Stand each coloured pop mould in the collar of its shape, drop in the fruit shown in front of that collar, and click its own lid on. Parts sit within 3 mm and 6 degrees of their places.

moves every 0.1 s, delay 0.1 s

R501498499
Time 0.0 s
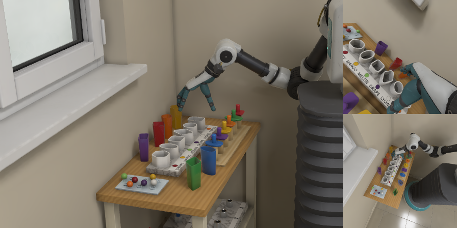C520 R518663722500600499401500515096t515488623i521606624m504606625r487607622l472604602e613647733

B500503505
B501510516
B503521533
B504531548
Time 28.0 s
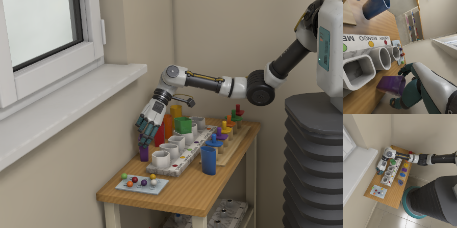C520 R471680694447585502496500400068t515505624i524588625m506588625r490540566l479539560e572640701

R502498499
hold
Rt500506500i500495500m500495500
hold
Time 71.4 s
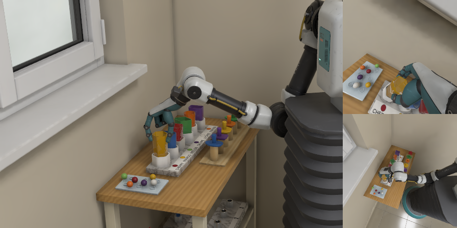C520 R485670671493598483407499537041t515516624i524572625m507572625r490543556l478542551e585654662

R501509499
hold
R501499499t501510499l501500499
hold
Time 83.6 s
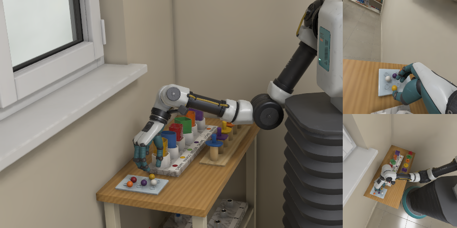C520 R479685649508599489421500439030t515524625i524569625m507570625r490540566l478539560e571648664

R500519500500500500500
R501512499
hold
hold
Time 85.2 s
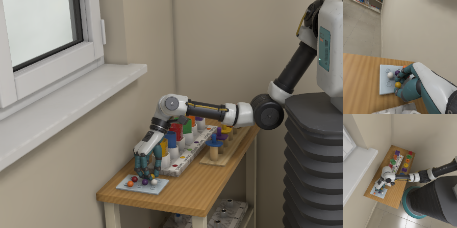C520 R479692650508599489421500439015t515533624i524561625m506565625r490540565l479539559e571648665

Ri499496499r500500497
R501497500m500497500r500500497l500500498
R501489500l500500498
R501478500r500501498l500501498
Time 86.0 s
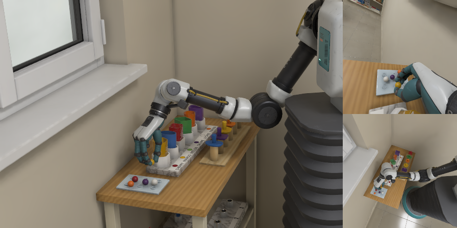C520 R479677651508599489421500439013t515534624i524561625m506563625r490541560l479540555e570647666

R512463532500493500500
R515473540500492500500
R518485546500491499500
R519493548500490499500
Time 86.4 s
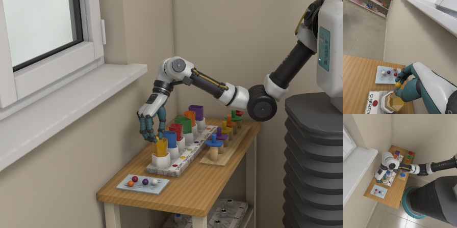C520 R484664665509599490427500431013t515534624i524561625m506563625r490542559l478541554e569645679

R518499546500490500500
R516502541500491500500
R512505531500494500500
R509507520500496500500
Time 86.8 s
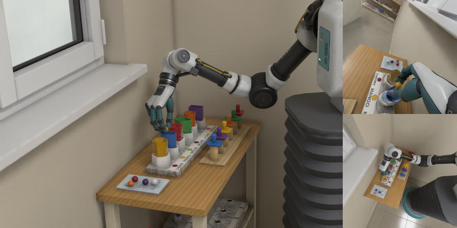C520 R491664683511599492437500422013t515534624i524561625m506563625r490542559l478541554e574641700

R505506509
R502502503500499500500
hold
hold
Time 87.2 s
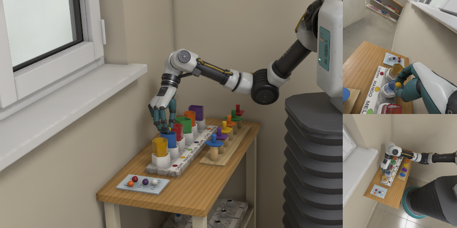C520 R492667687511599492439500421013t515534624i524561625m506563625r490542559l478541554e576640705

hold
R501497499t500503500i500498500m500499500
Rt500501500i500499500m500499500
R501496499t500498500i500502500m500502500
R501496497t500496500i500504500m500504500
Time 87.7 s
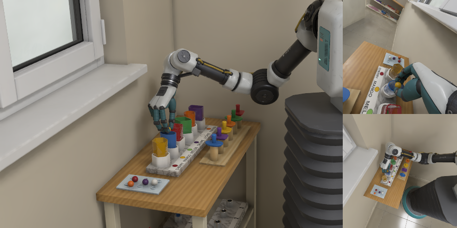C520 R492666687511599492439500421014t515533625i524561626m506563625r490542559l478541554e576640705

R502493489500499500500t500492500i500508500m500508500r500500501l500499501
R503492477501497501500m500506500r500500502l501498503
R503493462502495502500m500502500l500499504
R502497451502493503500r500500502l501499504
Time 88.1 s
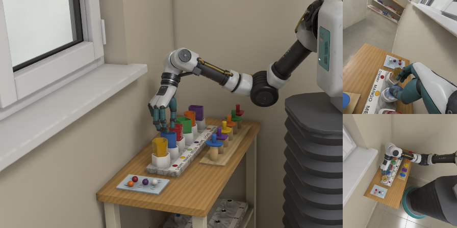C520 R493664681510599493441500419029t515526625i524569626m506570625r490542561l479539556e575641702

R498499446502492504500r500500502l500500502
R492501445502492504500l500500502
R483503449502492504500r500500502l500500501
R476506452502492503500
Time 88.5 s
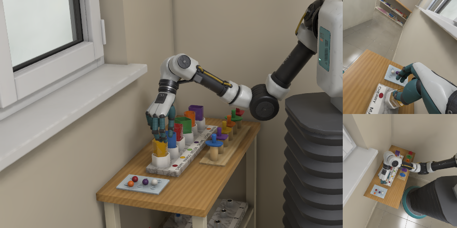C520 R491665661506600496450500413030t515525625i524569626m506569625r490542563l478539559e571646683

R470511458502493503500r500500502
R468517462502494504500r500499501
R472525470502495504500r500499501
R477530477501495503500r500499501
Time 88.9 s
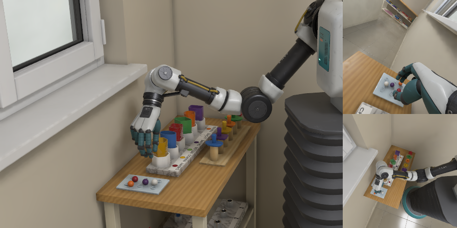C520 R478671644502600499459500409030t515525625i524569626m506569625r490541565l478539559e562641664

R486529487
R493522494
R499512499
hold
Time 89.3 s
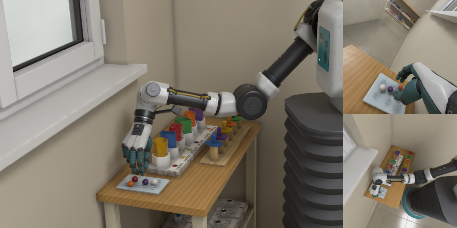C520 R473682640501600500462500408030t515525625i524569626m506569625r490540566l478539559e557637659

R502499500500500501500
hold
R501499499
R502504500
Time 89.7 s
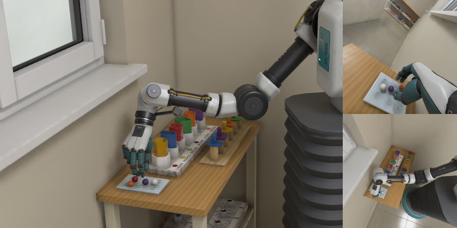C520 R473682640500600500462500408030t515525625i524569626m506569625r490540566l478539559e558637659

R504513503
R506520504
R504522502
R502517500
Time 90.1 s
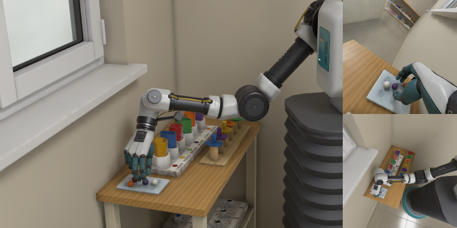C520 R474688641500600500462500408030t515525625i524569626m506569625r490540566l478539559e559638660

hold
hold
hold
Rt500506500i500494500m500496501
hold
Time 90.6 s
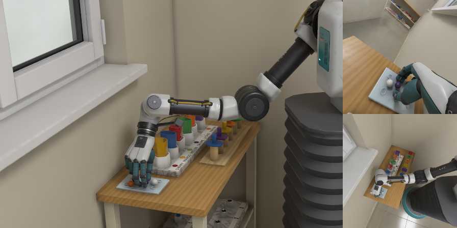C520 R474692641500600500462500408029t515525625i524569626m506569625r490540566l478539559e559638660

Ri500494500m500495500
Rt500505500i500493500m500494500
Rt500505500i500494500m500494500
Rt500505500i500493500m500499500
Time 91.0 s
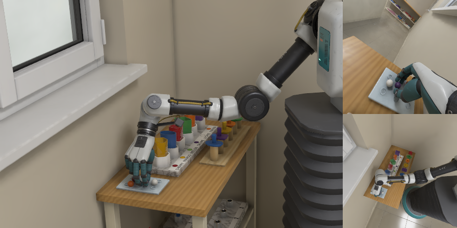C520 R474692641500600499462500408017t515531625i524562626m506564626r490540566l478539559e559638660

R502500500501500500500t501503499i499497499m500498499
Rt501506498i499497498m500499499r500500497l501500498
Rm500498499
Rt501508498i499494498m500496499l501500497
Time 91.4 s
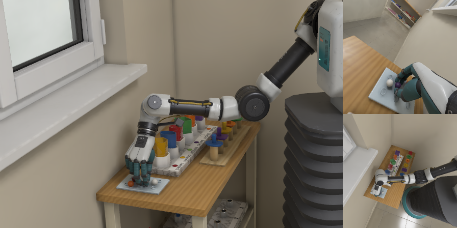C520 R474692641500600500462500408014t514533625i524560626m506562625r490540564l479539558e559639660

R501492499r500500497
R501481500l500500498
R503466502
R506455505i499495499r500501498l500501498
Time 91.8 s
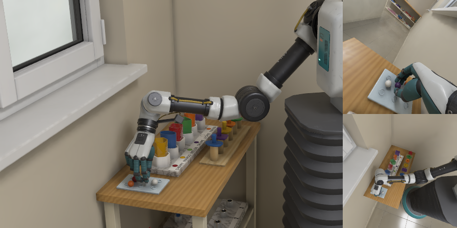C520 R474688641500600500462500408013t514533625i524559626m507561625r490540561l479539556e559639660

R513450513
R520452522
R527462532
R532471540
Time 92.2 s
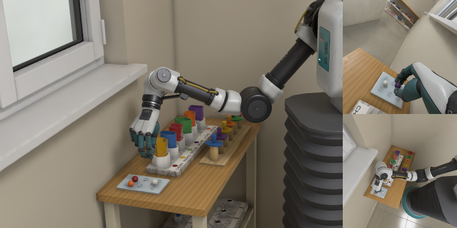C520 R480669648499600500462500408013t514533625i524559626m507561625r491541560l479540554e562641664

R535483545
R534491549
R531496551
R528498553
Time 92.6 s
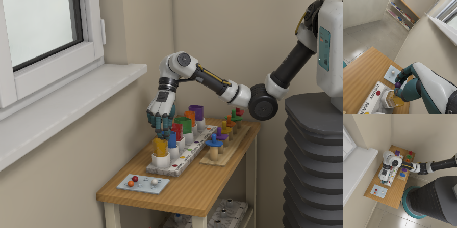C520 R493663666499600500462500408013t514533625i524559626m507561625r491541560l479540554e570646682

R524499554
R520499555
R516498556
R513499558
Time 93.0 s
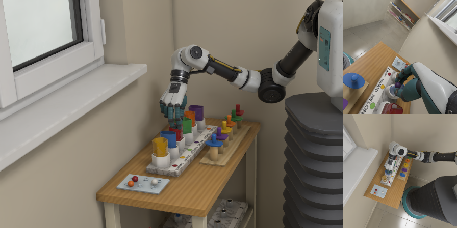C520 R502663688500600500462500407013t514533625i524559626m507561625r491541560l479540554e582640709

R509500557
R506501555
R504503546
R503507533
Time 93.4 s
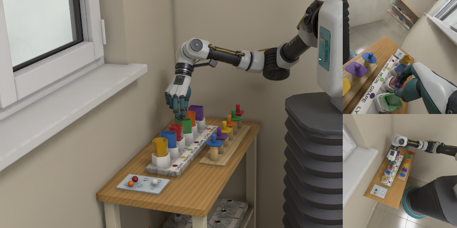C520 R505664711500600500462500408013t514533625i524559626m507561625r491541560l479540554e590627728

R502507518
R501503507
R501499501
hold
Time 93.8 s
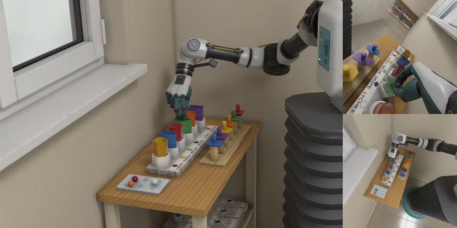C520 R506666718500600500462500408013t514533625i524559626m507561625r491541560l479540554e590623731

Rt502508498m500498500r499501499l500501499
hold
R499498499
R498498498
hold
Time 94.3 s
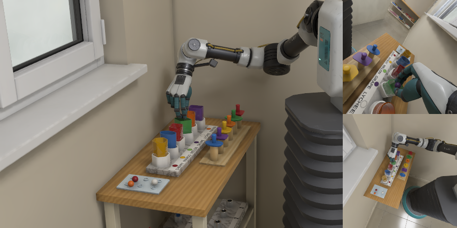C520 R506666718500600500462500408013t514533625i524559626m507561626r490542559l478541553e590623731

R500499498
hold
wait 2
R501498499t501504499i499497499m500499499
R501497499t500501500i500499500m500499500
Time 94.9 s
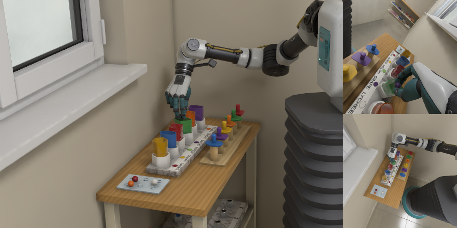C520 R505666718500600500462500408013t514533625i524559626m507561626r490542559l478541553e590624731

Rt500498500i500502500m500502500
R500496498500501500500t500496500i500504500m500505500
R495493490500504500500t500491499i500512499m500510499r500500502l500500501
R490491479500508500500i500510499m500507499l501498503
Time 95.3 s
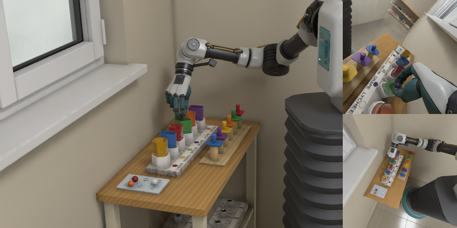C520 R505666718500600500462500408017t514531625i524561626m507563626r490542559l478541553e590624731

R483492465499512499500t501495500i500506500m500504500l500498503
R477495456499516498500t501499500r500500502l500499502
R474498451499518498500m500499500r500500502l500500502
R473500449499519498500t500501500i499499500
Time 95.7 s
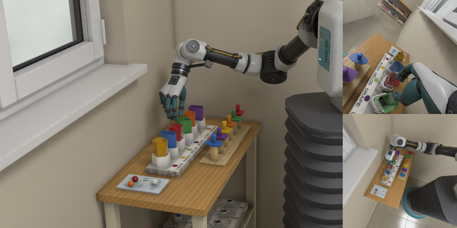C520 R499664706502600499448500415032t515523624i524570626m507570625r490542561l478539556e586630723

R474501449498519498500r500500502l501500502
R474501450498519499500r500500502
R474500451499518499500l500500502
R475500451499518499500
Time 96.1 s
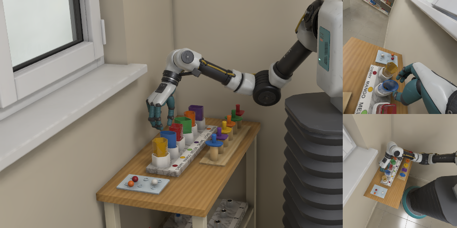C520 R488665686504600495427500431030t515524624i523570626m507569625r490542564l479539558e576642702

R475500451499519499500r500499501l500500501
R475501451498519499500
R474502451498519499500r500499501
R475504451498518500500r500499501
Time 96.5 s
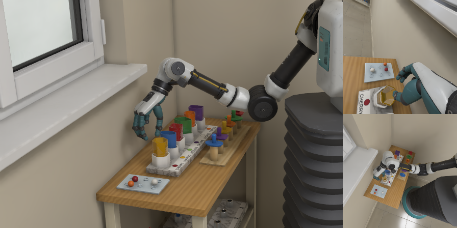C520 R477665667505600492412500452030t515524624i523570626m507569625r490541565l478539559e569646676

R476508453499518500500
R477514455499517500500
R480523461499515500500
R484531469499512500500
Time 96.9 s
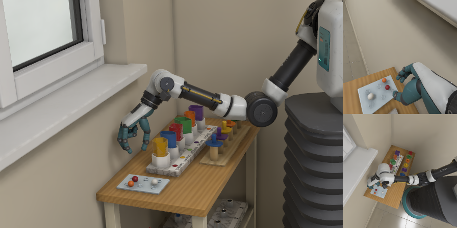C520 R467669648503599488403500475030t515524624i523570626m507569625r490540566l478539559e564642655

R491530482499508501500
R496525491
R500514499
hold
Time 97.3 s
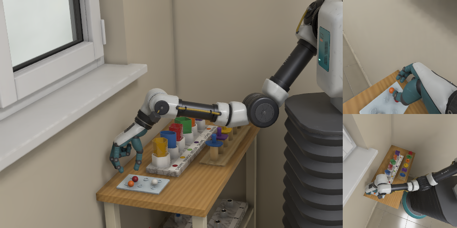C520 R462680639502599486401500487030t515524624i523570626m507569625r490540566l478539559e564640649

hold
hold
R503509500
R505518500
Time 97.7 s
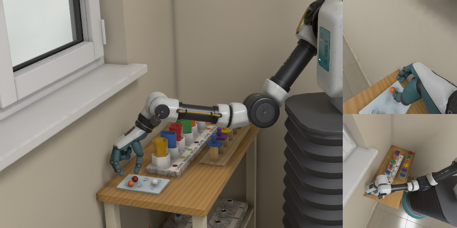C520 R462682639501599486401499487030t515524624i523570626m507569625r490540566l478539559e564641649

R505524500
R502519500
R502512500
hold
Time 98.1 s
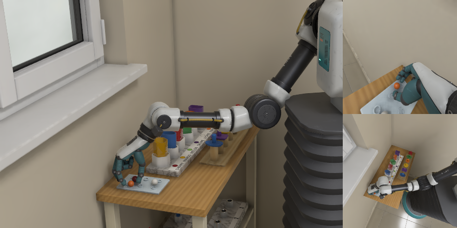C520 R463691639501599486401500487030t515524624i523570626m507569625r490540566l478539559e565642650

R501498499
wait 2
Rt500505500i500493499m500495500
hold
Rm500495500
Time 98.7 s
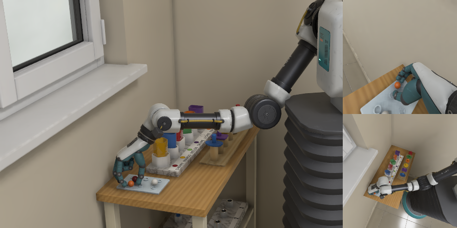C520 R463692639501599486401500487026t515526624i523566626m507567625r490540566l478539559e566642650

Rt500504500i500495500m499500500
Rt500504500
Rt500504500i500496500
Rt500500499i501500500m500498500
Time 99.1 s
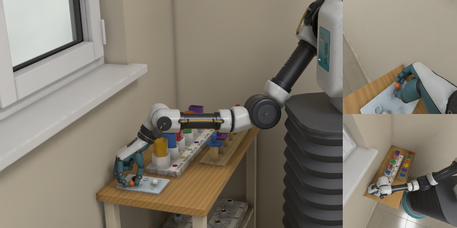C520 R463692639501599486401499487018t515531624i523561626m506567626r490540566l478539559e566642650

Rt501504499i500498499m500496499r500500499l501500499
Rr500500497l501500497
hold
R501492499t500504499i499497499r500500497
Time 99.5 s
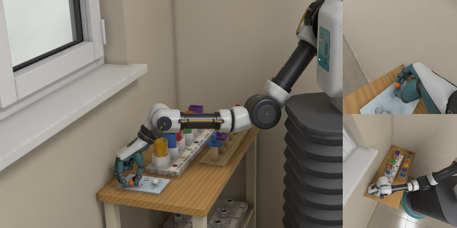C520 R463692639501599486401499487016t515532624i524561625m506565625r490540564l479539558e566642650

R501480499r500500497l500500498
R502465502500500499500m500498499
R504453507500498499500r500501498l500501498
R509450516501495500500i500496499
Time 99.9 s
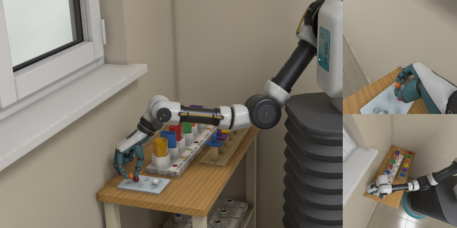C520 R463683640502599486401500487014t514533624i524561625m506563625r490540561l479540555e566642649

R514452527501492500500r500501499l500501499
R520461537500490500500r500501499
R524471547500487499500
R527484552500486499500
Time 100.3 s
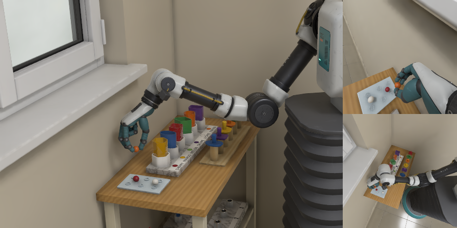C520 R469666651503599487403500476014t514533624i524560625m506562624r490541560l478541554e565643656

R527492554500485499500
R528497554499485500500
R528498553499485500500
R528498554500485500500
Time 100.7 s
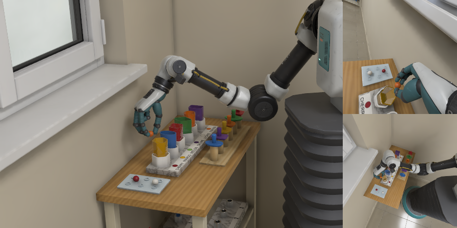C520 R480663673506599488410500457014t514533624i524560625m506562624r490541560l478541554e570646680

R527498554500485499500
R527498554500485499500
R528498554499485499500
R528498552499486500500t502504499l500500499
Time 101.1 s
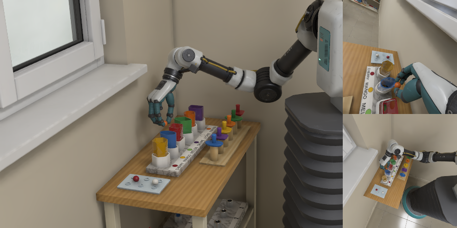C520 R491663695509599490421501439014t514533624i524560625m506562624r490541560l478541554e579639709

R527498552500486500500
R527498553500485500500
R527498553499485500500
R528498553499485500500
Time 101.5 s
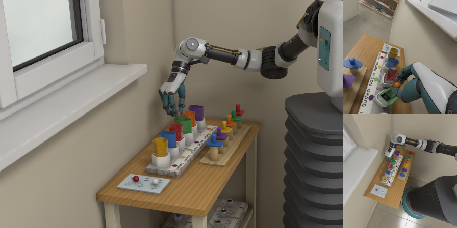C520 R502663717511599492435500424014t515533624i524561625m506562624r490541559l478541553e588626729

R528498553500485500500
R527499551500486500500
R526501549500486499500
R522503542500488499500
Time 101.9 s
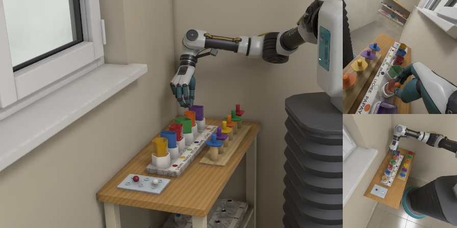C520 R512663738512599493451500413014t515533624i524561625m506562624r490541559l478541553e591614737

R516507530501491500500
R510507517501494500500
hold
R502499500
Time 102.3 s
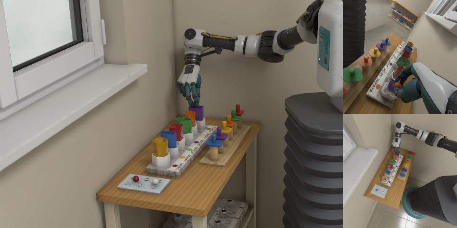C520 R518666750513599494462500408014t515533624i524561625m506562624r490541559l478541553e587613737

hold
hold
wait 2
R501498497
hold
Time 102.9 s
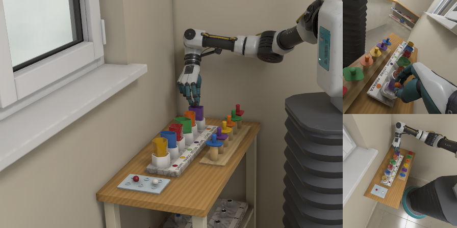C520 R518666750513599495462500408014t515533624i524561625m506562624r490541559l478541553e587613736

hold
hold
Rt501502500i499498500
R501497499t500501500i500499500
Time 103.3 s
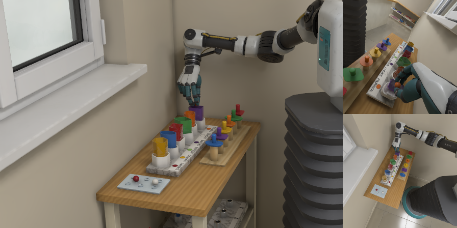C520 R518666749513599495462500408014t515533624i524561625m506562624r490541559l478541553e587613736

R501496499t500498500i500502500m500502500
R500495497t500496500i500504500m500505500
R496492488500502500500t500493500i500508500m500506501r500500502l500500501
R491489478500503501500l501498503
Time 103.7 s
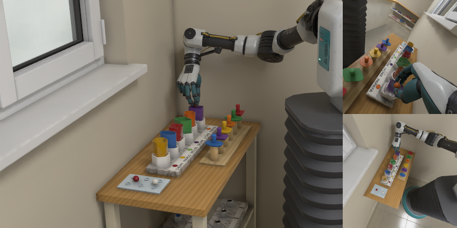C520 R518665749513599495462500408019t515530624i524563625m506565624r490541559l478541553e587613736

R484489464501505501500
R478492453501507502500m500501500r500500502l501499503
R475496446501508502500i499500500r500500502
R474497446501508502500m500501500l500500502
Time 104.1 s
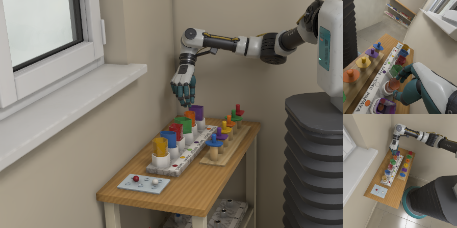C520 R510662734511599495454501411029t515525624i524569626m506568625r490541562l479539557e589615736

R474498446501508502500t500499500r500500502l500500502
R474498446501507502500
R475499447501507502500r500500502l500500502
R474498446501508502500r500499501
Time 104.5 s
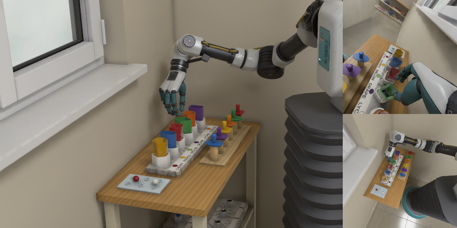C520 R500662713508600496446501416030t515524624i523569626m506569625r490541564l479539559e585625728

R474499447501508502500r500499501
R474498446501507502500r500499501
R474498446501507502500
R475498446502508502500
